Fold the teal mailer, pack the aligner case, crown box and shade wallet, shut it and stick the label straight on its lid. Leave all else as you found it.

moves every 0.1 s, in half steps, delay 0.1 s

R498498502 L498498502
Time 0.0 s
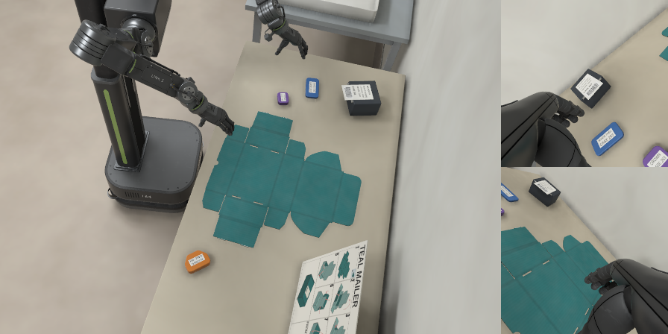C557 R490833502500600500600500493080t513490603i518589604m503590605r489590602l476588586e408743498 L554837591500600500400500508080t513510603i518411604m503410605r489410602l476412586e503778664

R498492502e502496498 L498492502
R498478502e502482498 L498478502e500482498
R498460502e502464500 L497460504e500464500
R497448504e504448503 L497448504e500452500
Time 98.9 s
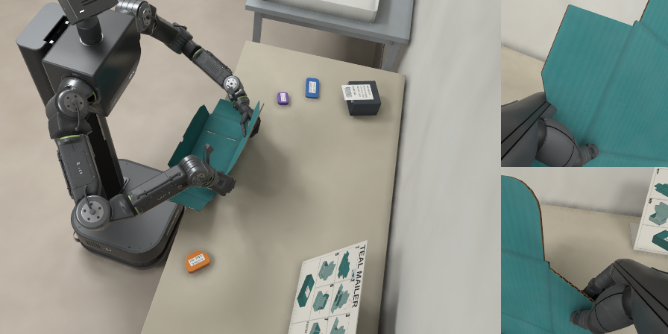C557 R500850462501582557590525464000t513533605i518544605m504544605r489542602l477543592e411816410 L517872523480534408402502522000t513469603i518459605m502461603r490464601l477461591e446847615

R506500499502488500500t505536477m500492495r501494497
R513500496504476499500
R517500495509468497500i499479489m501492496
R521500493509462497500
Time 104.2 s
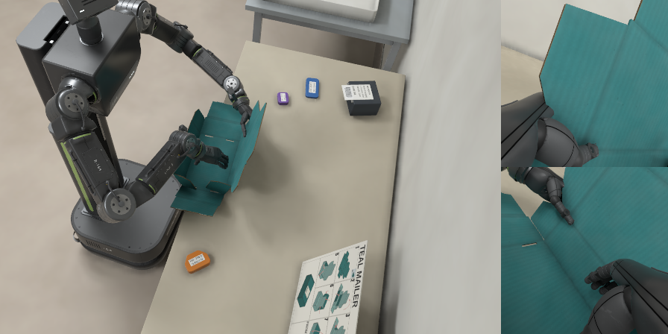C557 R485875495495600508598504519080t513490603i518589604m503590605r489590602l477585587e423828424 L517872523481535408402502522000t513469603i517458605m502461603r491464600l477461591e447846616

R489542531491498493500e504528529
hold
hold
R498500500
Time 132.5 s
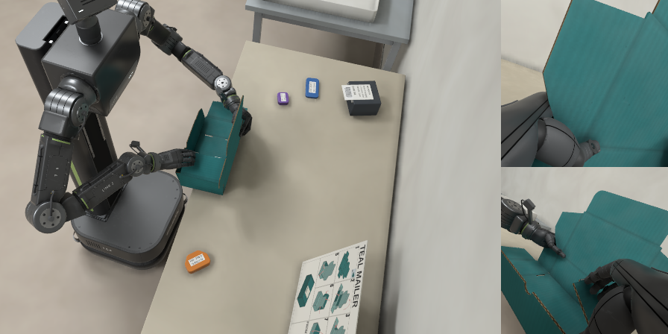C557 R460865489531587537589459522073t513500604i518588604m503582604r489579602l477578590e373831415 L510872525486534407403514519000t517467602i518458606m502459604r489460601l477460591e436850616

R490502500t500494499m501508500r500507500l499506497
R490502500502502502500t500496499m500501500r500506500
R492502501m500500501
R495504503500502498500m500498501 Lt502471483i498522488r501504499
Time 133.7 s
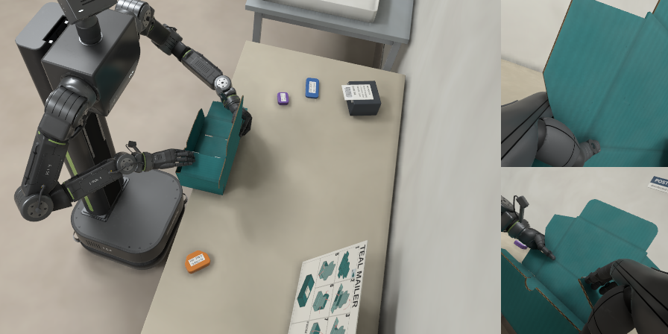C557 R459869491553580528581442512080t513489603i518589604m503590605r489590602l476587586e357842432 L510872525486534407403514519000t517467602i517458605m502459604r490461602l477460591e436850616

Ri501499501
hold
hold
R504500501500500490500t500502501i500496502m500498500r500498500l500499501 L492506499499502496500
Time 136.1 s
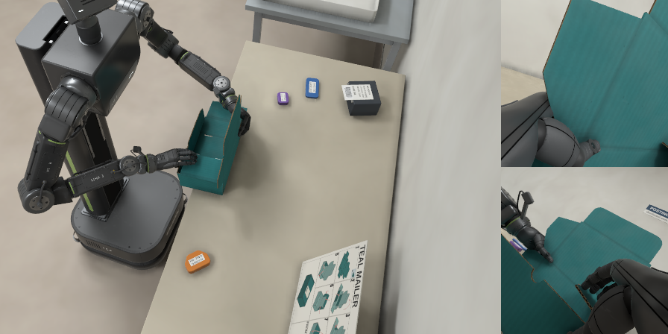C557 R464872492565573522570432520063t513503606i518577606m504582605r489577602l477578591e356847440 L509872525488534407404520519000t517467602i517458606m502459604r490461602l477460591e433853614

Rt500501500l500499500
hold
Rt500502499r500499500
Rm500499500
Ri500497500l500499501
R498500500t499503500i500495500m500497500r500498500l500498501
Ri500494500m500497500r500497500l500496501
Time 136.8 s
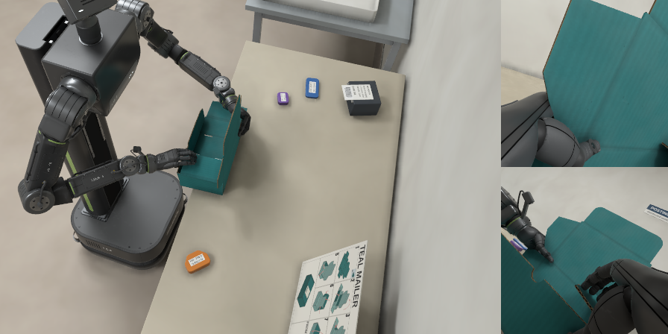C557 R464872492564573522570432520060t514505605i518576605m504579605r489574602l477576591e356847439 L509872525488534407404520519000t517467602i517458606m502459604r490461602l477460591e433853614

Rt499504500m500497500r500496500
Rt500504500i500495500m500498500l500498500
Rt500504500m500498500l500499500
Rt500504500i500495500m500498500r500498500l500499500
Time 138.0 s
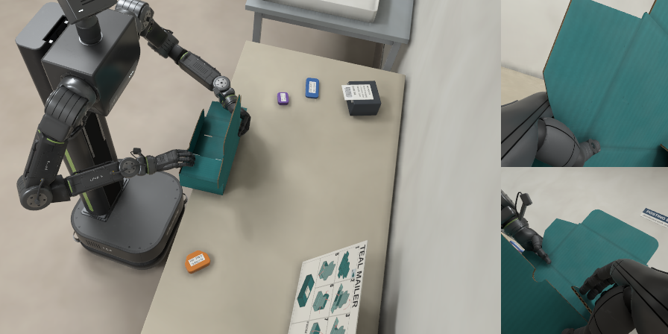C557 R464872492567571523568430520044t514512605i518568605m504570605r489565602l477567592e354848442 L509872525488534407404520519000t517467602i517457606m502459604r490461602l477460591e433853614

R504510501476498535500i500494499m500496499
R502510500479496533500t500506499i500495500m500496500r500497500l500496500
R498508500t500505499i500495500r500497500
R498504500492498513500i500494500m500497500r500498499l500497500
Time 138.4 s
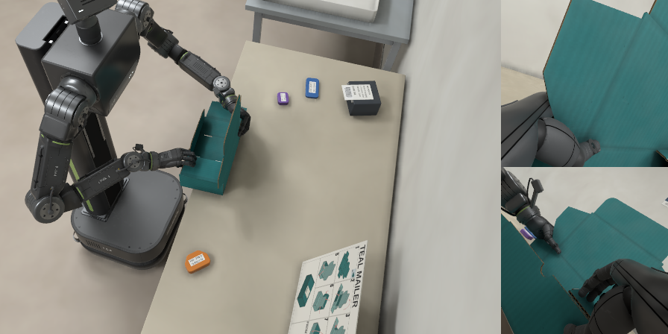C557 R465873492555582515578443527035t513517604i518563605m504566605r489561603l477563592e367844429 L509872525488534407404520519000t517467602i517458606m502459604r490461602l477460591e433853614

Rt499504500m500497500l500497500
Ri500495500m500497500r500497499l500497500
Rt499503500i500495499m500497500r500499500l500497500
Rt499504499i500495499m500496499
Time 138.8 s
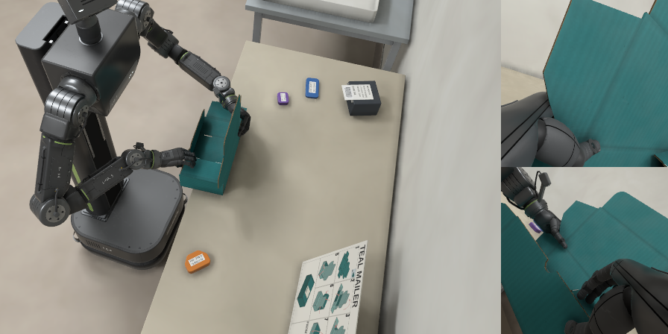C557 R465874492550586512581449529029t514520604i518560605m504564605r489560602l477559592e370843427 L509872525488533407404520519000t517467602i517458606m502459604r490461602l477460591e433853614

Ri500495499l500498500
Ri500497500 Lt501472484i498521489m502509495r500505497
R500502500498500502500t499502500i500498500
R502504498490498511500t500501500i500500499m500500501
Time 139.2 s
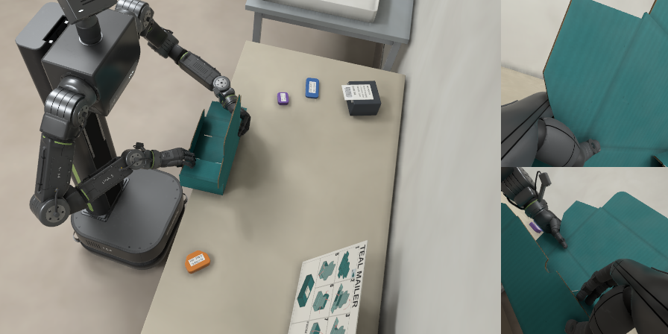C557 R464874492550586512581449529026t514521604i518557605m504561605r489559602l477557592e370843427 L509872525488533407404520519000t518467602i518457606m503459604r490461602l477460591e433853614

R502506498482494522500t500499500i500501500m500501500l500501500e557490475 Lm498508496r501504498
R505510497475492530500
R503512494472492536500m500501500
R501510494477492529500i500501500m500502500r500501500l500502500 Lm502509495
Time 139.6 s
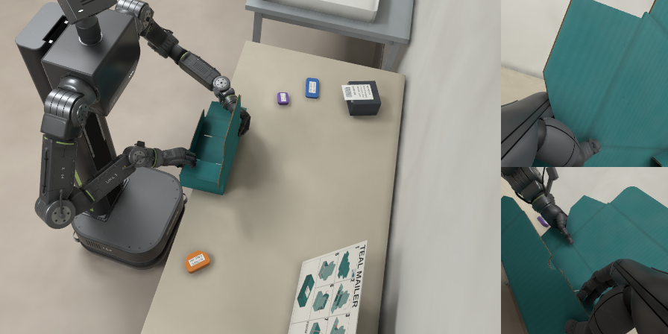C557 R465875491542590507584458534027t514520604i518558605m504562604r489560602l477557592e376842424 L509872525488534407404520519000t518467602i518457606m502459605r489461602l477460591e433853614

R497508495485494518500t500498500i500503500m500503500r500503500l500503500
R495504495493494509500t500495500i500505500m500504500r500506500l500505500
R493504495495494503500t499497500i500502500m500501500r500505501l500502500
R493502495495494503500t499492500i500506500m500503500r500509501l500508500
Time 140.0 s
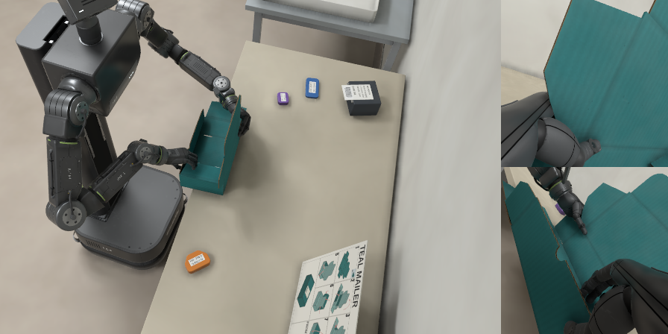C557 R464876490531595498587473541032t514518604i518561605m504565605r490562601l477560592e383842422 L509872525488534407404519519000t518467602i518457606m506459605r489461602l477460591e433853614

R493504495t498495500i500504500m500500501r500506500l500507500
R493502495498496502500t498491500i500508500m500504500r500508500l500508500
R493502495498496502500t499498501i500503500m500502501r500501500
R493502495498496502500t500495500i500506500m499506500r500503500l500507499 Lm498510494
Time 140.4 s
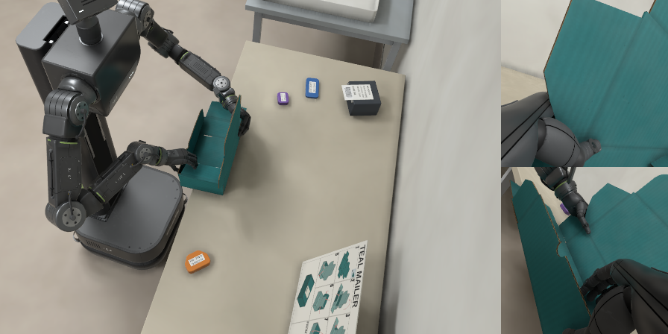C557 R463876489530595497586475544044t513511604i518567605m504568605r490571602l477568592e384840421 L509872525488534407404519520000t518467602i518457606m506459605r489461602l477460591e433853614

R493504495497496504500t500499500i500502500m499503500r500499500l500503500
R493504495497496504500t500495500i500506500m499507500r500504500l500504500
R493504495496496501500t500498500i500502500m500504500r500501500
R493502493496492501500t500494500i500506500m500507500r500506500l500505498
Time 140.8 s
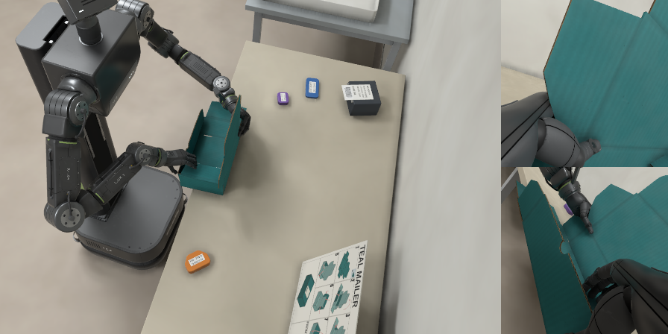C557 R462877489528596497585476546054t513507604i518572605m503574605r490573602l477575592e383839420 L509872525488534407404520520000t518467602i518457606m504459605r489461602l477460591e433853614

R495502493495488503500t500497500i500502500m500504500r500502500l500503499
R495500491495484503500t500494500i500506500m500507500r500506500l499506498
R498500489495482503500t500497500i500503500m500503500l499504499
R498500488495478505500t500495500i500506500m500506500r500508500l500505498
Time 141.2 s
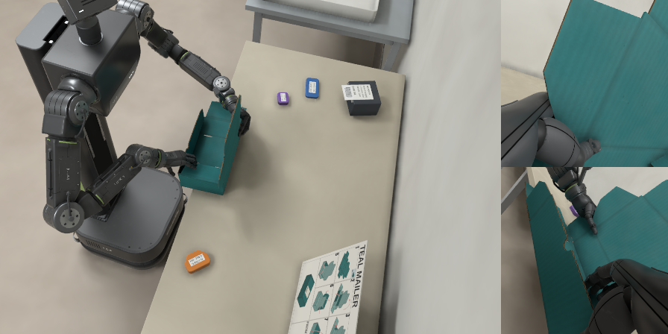C557 R461877487528596496583478552065t512502604i518577605m503581605r489578602l477578591e384836418 L509872525488534407404520520000t518467602i518457606m504459605r489461602l477460591e433853614

R498500488495476505500m500501500r500503500
R500500486495472505500t500496500i499505500m500501500r500503500l500504498 Lm501509494r502505497
R504498485497468506500t500497500i499503500
R509498483499462508500
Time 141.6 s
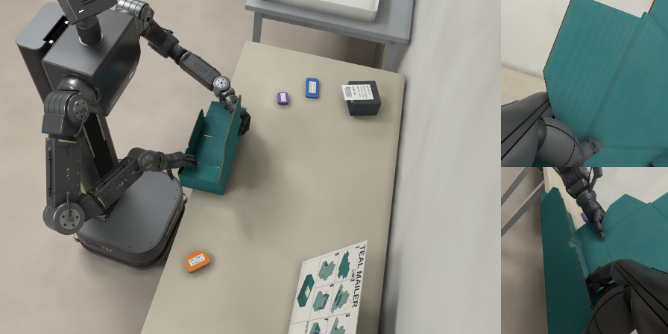C557 R461877486526597497576482563076t512496604i518584605m503586605r489584602l477583589e386831414 L509872525488534407404520519000t518467602i518457606m503459604r489461602l477460591e433853614

R511498481498458510500m500498501 Lm502507496
R515498482500456510500
R517498482502456512500t500501500i500498500r500499500l500501500
R521496485502456512500t500505501
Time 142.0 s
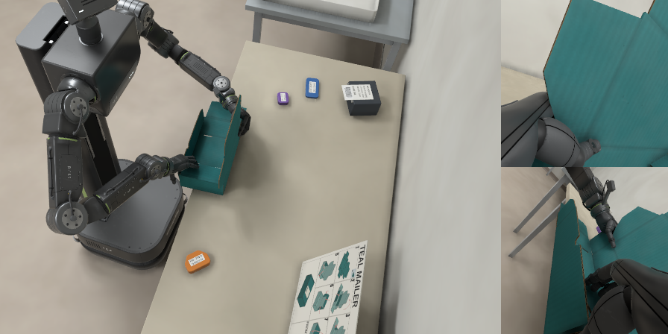C557 R462877483522598501560486578079t512494604i517586605m503586605r489585602l477583588e392823409 L509872525488534407404520519000t518467602i518457606m502459604r490461602l477460591e433853614

R523496485504458513500t500512502i500495501m500497500r500497500l500499501
R524496488504458515500t500508501i500497501r500496500l500497501
R524496492504460515500t500506500i500497501m500497500r500496500e554478502
R517496497504472511500t500502500i500497501l500498501
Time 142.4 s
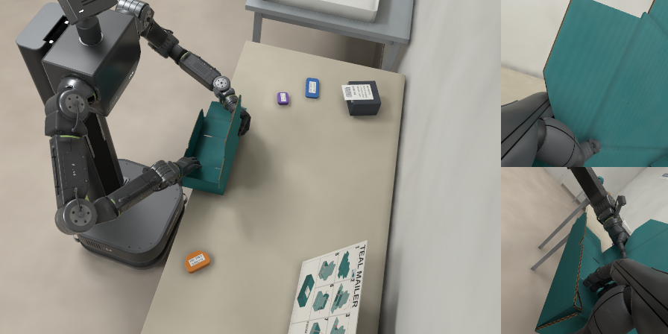C557 R466877481514599507541488590068t512503606i517584606m503584605r489582602l477582589e400817407 L509872525488534407404520520000t518467602i518457606m502459604r490461602l477460591e433853614

Rt500502500i500496501m500497500r500498500 L496506499
R502498500502494502500t500493499i500498499m500498500r500502500l499504498
Rt500492499
hold
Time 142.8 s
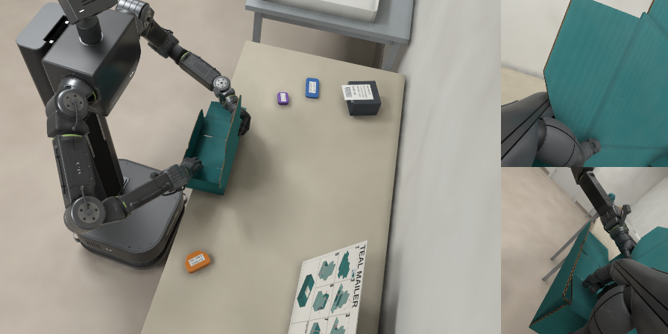C557 R468876480508599510530488595065t513504606i518582606m503582605r489579602l477580590e405815408 L509872525488534407404520519000t518466602i518457606m502459604r490461602l477460591e433853614

Lt500473485m502508495r500504497
R502500500500494502500t500502500i500497500r500495500l500498501
R511500498501482508500t500508501i500494501m500497500r500494500l500497501
R514498498502478511500 Lt499473485m501510494r501503498
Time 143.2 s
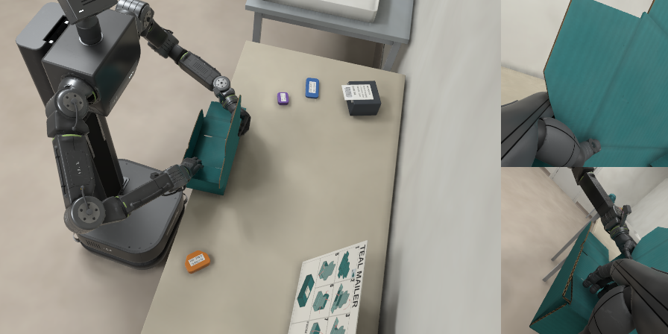C557 R468876480508599510529488595071t512498605i518581605m503582605r489581602l477579590e405815408 L509872525488534407404520519000t518466602i518457606m504459604r489461601l477460591e433853614

R512498502501482508500t500506500i500495501m500497500r500497500
R507498505t500504500i500496501m500498500r500498500l499499500
R503500507496496501500i500496500m500498500r500498500l500499501
R503500507t500503500i499496500m500498500r500497500l500498501
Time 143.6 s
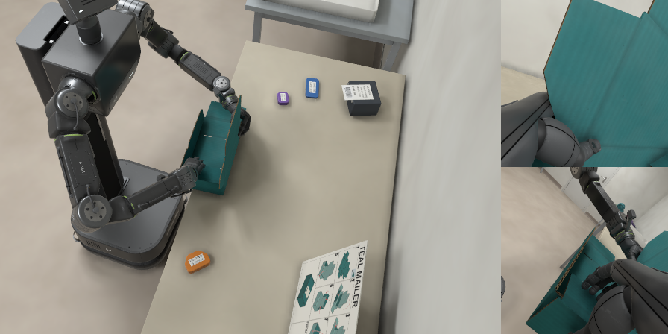C557 R470876480502599511520488597059t513506605i518577606m503579605r489575602l477576591e410816410 L509872525488534407404519519000t518466602i518457606m503459604r490461601l477460591e433853614

R503500507496500501500i499496500m500498500
R503500507496500499500t500503500i499496500m500497500r500498500l500497500
R503500507496500499500i500496500r500498500l500497500
R501500504494500501500t500503499i500496500m500497500r500497500l500498500
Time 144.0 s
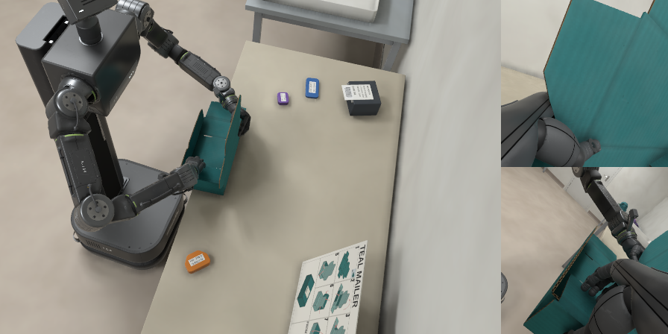C557 R470876481502600509519490598054t513509605i518574606m503577605r490572602l477574592e411816410 L509872525488534407404519519000t518466602i518457606m503459604r490461601l477460591e433853614

R500502502494500501500i500496500l500499500
R500506498491500503500t500505499m500498500r500498500l500498500
R498508498489500502500t500506500i500495500m500496500r500497500l500496500
R499510496489500502500t500506500i500495500m500496500r500496500
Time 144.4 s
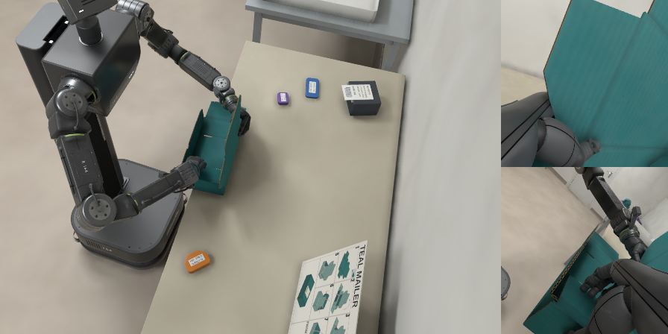C557 R470876482501600506519494598051t513509605i518572605m504574605r490570602l477571592e412816411 L509872525488534407404519519000t518466602i518457606m503459604r490461601l477460591e433853614

R499510496490500500500i499494500m500496500l499497500
R499508496490500500500t500505500i499494500m500496500r500497500l499498500
R499508496490500500500t500505499i500494499m500496499r500499500l500497500
R499508494t500505499i500494499m500496499r500499500
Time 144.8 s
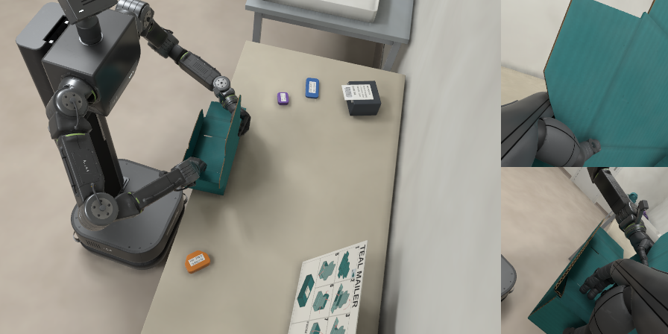C557 R470878481500600501519499598044t513513605i517569606m504571605r490567602l477567592e414816411 L509872525488534407404519519000t518466602i518457606m503459604r490461601l477460591e433853614

R499508492498502502500t500505499i500494499m500496499r500498499l500497500
R502508490504502501500i500494500m500496500
R504508488511500498500t500504500i500494500r500499500l500498500
R504508490509500497500i500494500m500496500l500498500 Lr501502499
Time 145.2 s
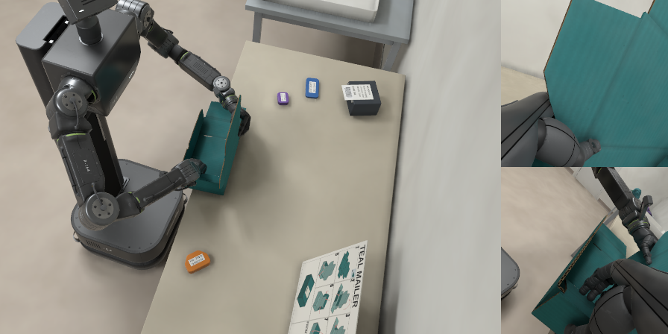C557 R470879480500600499520502598037t513517604i518567605m504568604r490565602l477564592e414816411 L509872525488534407404519519000t518466602i518457606m503459604r490461601l477460591e433853614

R501510492498500500500t500503500i500494500l500498500
R499510494489500502500t500503499i500493499m500497500r500499500l500498500
R497510495483500503500t500504499m500497500l500497500
R499506496485500504500t500504499i500494499m500497500
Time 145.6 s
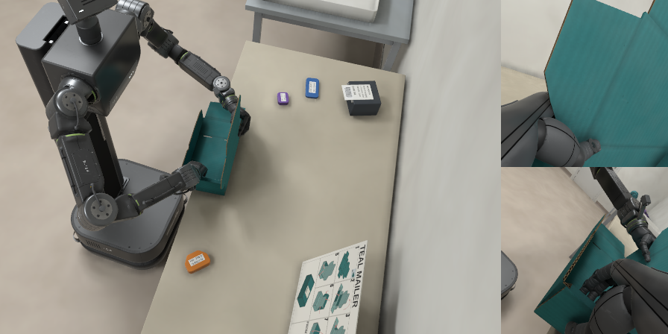C557 R471881478500600500520500598032t513520604i518563605m504564605r490565602l477562592e413817411 L509872525488534407404519519000t518466602i518457606m503459604r490461601l477460591e433853614

Rt500503500r500499500
R498502498m500498500l500499500
Rt500502500i500496500m500498500l500498500
Rt500502500i499495500m500498500r500499500
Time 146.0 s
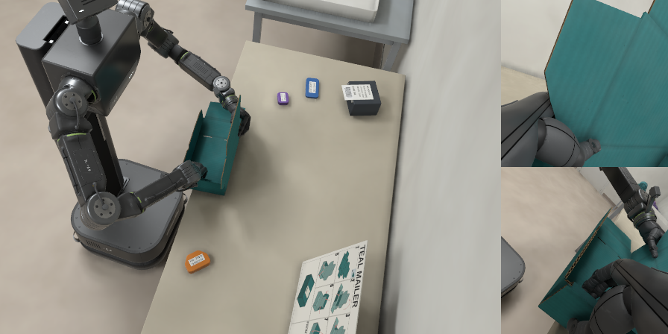C557 R471881478498600493520507598026t513523603i518561605m504562605r490564602l477559592e415816412 L509872525488534407404519519000t518466602i518457606m503459604r490461601l477460591e433853614

Rm500498500l500498500
Rt500503500i500495500m500497500
Rt500505499i500494499m500497500r500499500l500498500
Rt501507499i500493499m500496500l500498500
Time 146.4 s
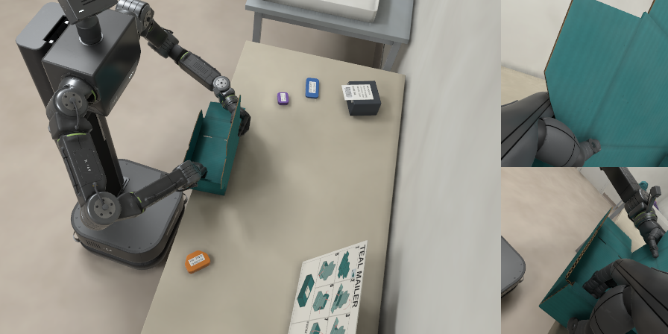C557 R471881478498600493520507598023t513524604i517559605m504560605r490563602l477557592e415816412 L509872525488534407404519519000t518466602i518457606m503459604r490461601l477460591e433853614

Rt501509498i500492498m500496499r500498500l500498500
Rt501510497i500492498m500496499l500498500
Rt501511497i500492498m500496499r500498500l500498500
R500498502502500498500t501512496i500491498r500498500
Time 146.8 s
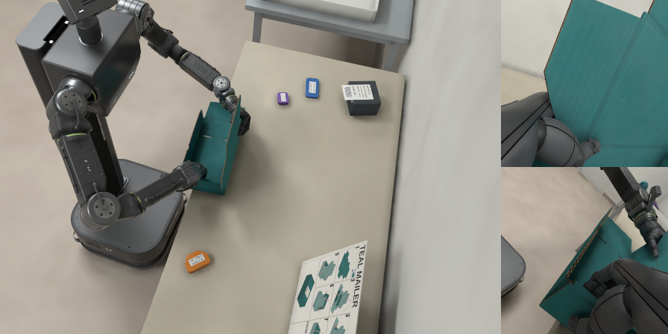C557 R470881477498600493520507598018t513526603i518557605m504558605r490561602l477554592e415816412 L509872525488534407404519519000t518466602i518457606m503459604r490461601l477460591e433853614

R498498500511500498500t501513496m500496499
R498496498521500495500t501514496i499490498m500495499r500498500l500499500
R499496496531500495500t501516495i499489497r500498500e471504489
R499496496535500493500t501517494i499488496m500495498r500498499
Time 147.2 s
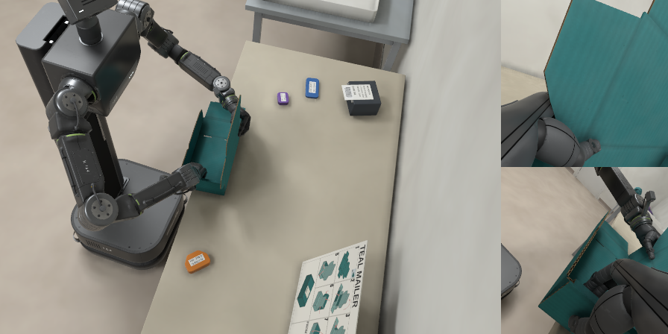C557 R470881477500600500519500598017t513527604i518556606m504557605r490559602l477553592e413817411 L509872525488534407404519519000t518466602i518457606m503459604r490461601l477460591e433853614

R499496496536500491500t501518493i499487496m500494498r500497499l500498499
R501496496536502491500t501519493
R501498496536502491500t502520492i500487496
R501498496536502491500t502521492i500487496
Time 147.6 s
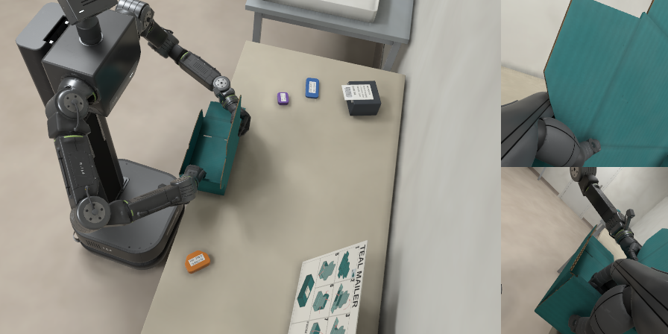C557 R470881477504598520519480596015t513527604i517554605m503555605r490556601l477554592e408818410 L509872525488534407404519519000t518466602i518457606m503459604r490461601l477460591e433853614

R500498498527502494500t502523491r500499500
R500498500
Rt501524490i499486495m500494498r500498500 Li497521489r500501499
R500500502502500498500t501525489
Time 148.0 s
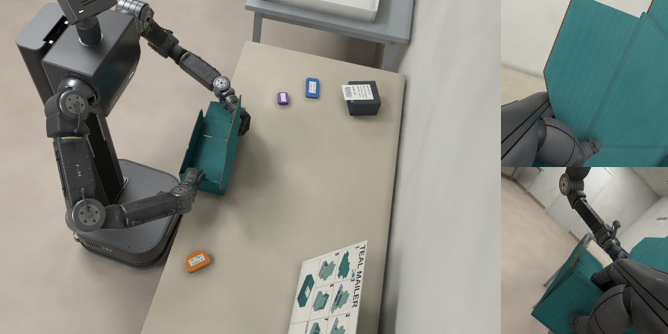C557 R470880477507594533519466592014t514528603i518554605m503555605r490556601l477555592e404822410 L509872525488534407404519519000t518466602i518457606m503459604r490460601l477460591e433853614

Rt502525488i499486494r500498500
Rt502526488i499485495r500497499l501496499 Li497520490
Rt502527487i499485494m500494498
Ri499484494r500497499
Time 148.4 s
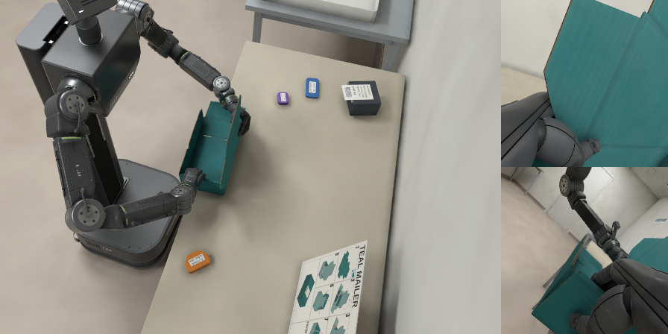C557 R470880477507594533518466592012t514528603i517553605m503554605r490555601l477555592e404822410 L509872525488534407404519519000t518466602i518457606m503459604r490460601l477460591e433853614

Rt502528485 Li497521489r500501500
Rt502529485i500483493m501493497
hold
Rt503530484i500482492r500497499
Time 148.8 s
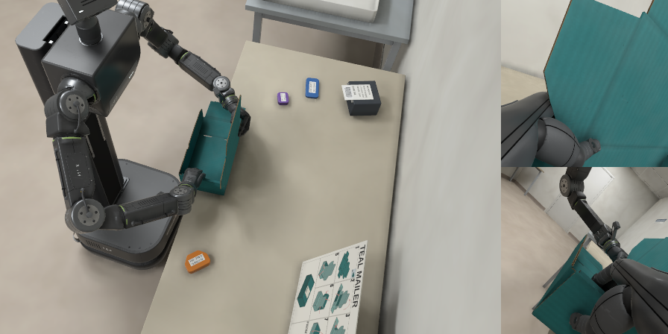C557 R470880477507594533518466592011t513529603i517553605m503554605r489555601l477555592e404822410 L509872525488534407404519519000t518466602i518457606m503459604r490460601l477460591e433853614

hold
hold
hold
hold
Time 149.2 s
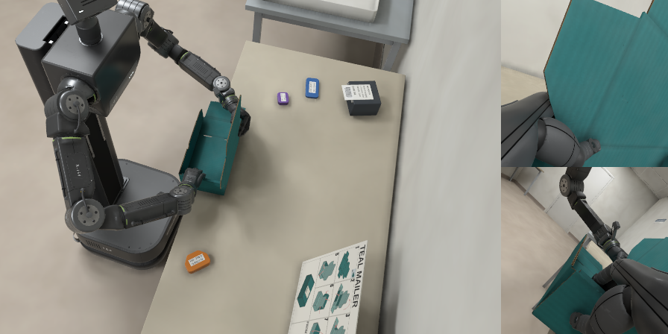C557 R470880477507594533518466592010t513529603i517552604m504553604r489554601l477555591e404822410 L509872525488534407404519519000t518466602i518457606m503459604r490460601l477460591e433853614

hold
hold
hold
hold
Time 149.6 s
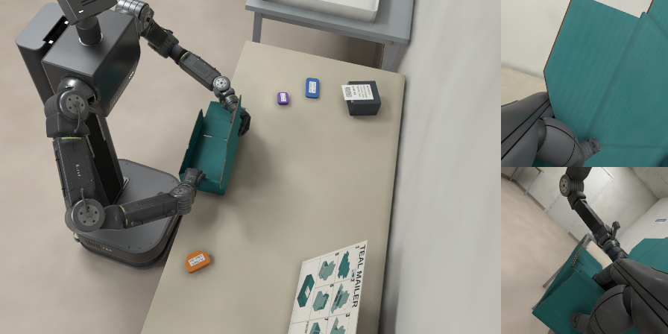C557 R470880477507594533518466592010t513530603i517551604m504553604r489554601l477555591e404822410 L509872525488534407404519519000t518466602i518457606m503459604r490460601l477460591e433853614

hold
R501500506489500502500
R503500509477500506500
R502502511468500507500
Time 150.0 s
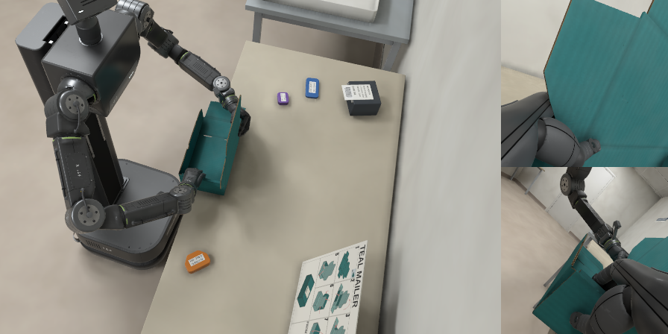C557 R470881477506595531518468593009t513530603i517551604m504552604r489554601l477554591e404822410 L509872525488534407404519519000t518466602i518457606m503459604r490460601l477460591e433853614

R502502511464500509500
R502502511463502506500t502530483r501498500l500498500
R503502509463502506500e542472503
R503502509463500506500
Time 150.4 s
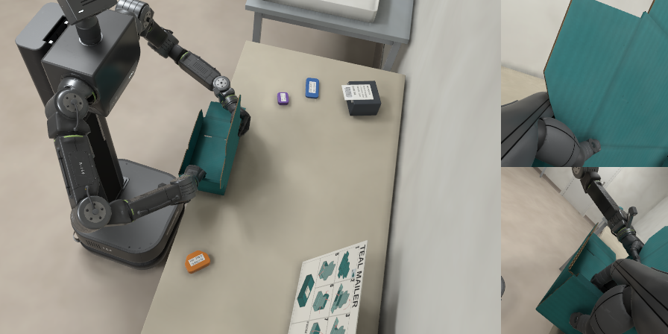C557 R470881477502599512519488597009t513529603i517550604m504551603r490552601l477552591e409818410 L509872525488534407404519519000t518466602i518457606m503459604r490460601l477460591e433853614

R503504509465500507500
R503504507473500506500
R501504504485500504500t503532482i500486495m500497500r500498500
R502502500504500499500
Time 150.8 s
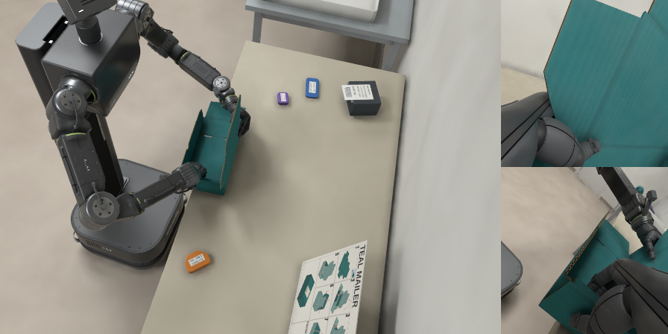C557 R470881478499600495519505598009t513528603i516549603m504551603r490552601l477551591e415815411 L509872525488534407404519519000t518466602i518457606m503459604r490460601l477460591e433853614

R500500498519500497500
R501498496529500494500
R501498496533500493500r500497499
R501498496534502491500
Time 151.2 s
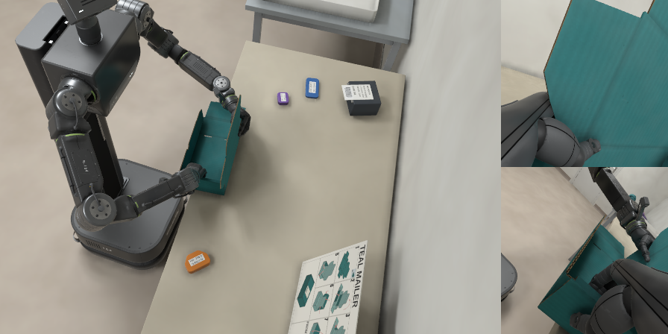C557 R470881477500600506519494598009t513529603i516550604m504551604r490552601l477551591e413816410 L509872525488534407404519519000t518466602i518457606m503459604r490460601l477460591e433853614

R500498498536502491500
R500498498536502491500
R500498498536500491500m500496498
R500498498536500491500t502529483i501486494l500498500 Lt498474485m502511493
